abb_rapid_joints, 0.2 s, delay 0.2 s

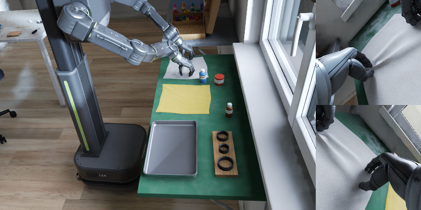R joints 52 -8 -94 57 17 -59 81, 515 135 12, 2 0 -100, 99 13 2, 34, tips 12 8 104, 18 54 105, 4 55 105, -10 52 102, -23 54 92. L joints 38 57 -75 92 20 -37 66, 504 304 10, 2 0 -100, -100 0 -2, 8, tips 14 -30 101, 17 -48 103, 4 -53 103, -10 -52 102, -23 -54 92. Torso joints 742. Base. Camera 653 -1310 901, -18 78 -61, 98 16 -9
T_ROB_R: MoveAbsJ [52.0,-7.6,-94.0,56.7,16.6,-59.5,80.8], vmax, fine, tool0;
T_ROB_R: g_MoveTo 34.1;
T_ROB_R: Set_thumb [12.3,7.7,104.1];
T_ROB_R: Set_index [17.5,54.2,104.8];
T_ROB_R: Set_middle [3.5,54.6,105.0];
T_ROB_R: Set_ring [-10.3,52.4,102.3];
T_ROB_R: Set_little [-23.4,54.3,92.2];
T_ROB_L: MoveAbsJ [37.8,57.4,-75.4,92.4,19.6,-37.4,66.0], vmax, fine, tool0;
T_ROB_L: g_MoveTo 7.8;
T_ROB_L: Set_thumb [13.6,-30.4,101.0];
T_ROB_L: Set_index [17.5,-48.5,102.9];
T_ROB_L: Set_middle [3.5,-53.1,103.4];
T_ROB_L: Set_ring [-10.3,-52.1,102.3];
T_ROB_L: Set_little [-23.4,-53.6,91.8];
Set_torso [741.6];
Set_base [0.0,0.0,0.0];

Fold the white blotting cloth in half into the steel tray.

T_ROB_R: MoveAbsJ [51.7,-7.7,-94.2,56.2,16.1,-59.1,81.1], vmax, fine, tool0;
T_ROB_R: g_MoveTo 1.8;
T_ROB_R: Set_thumb [14.4,33.9,100.1];
T_ROB_R: Set_index [17.5,45.1,102.2];
T_ROB_R: Set_middle [3.5,49.6,103.3];
T_ROB_R: Set_ring [-10.3,48.4,102.3];
T_ROB_R: Set_little [-23.4,50.3,92.2];
T_ROB_L: MoveAbsJ [37.6,57.2,-75.4,92.0,19.4,-37.1,66.1], vmax, fine, tool0;
T_ROB_L: g_MoveTo 0.0;
T_ROB_L: Set_thumb [13.8,-37.2,99.7];
T_ROB_L: Set_index [17.5,-42.6,102.1];
T_ROB_L: Set_middle [3.5,-45.8,102.7];
T_ROB_L: Set_ring [-10.4,-45.4,102.3];
T_ROB_L: Set_little [-23.0,-47.0,91.8];
Set_base [-0.1,0.0,0.0];
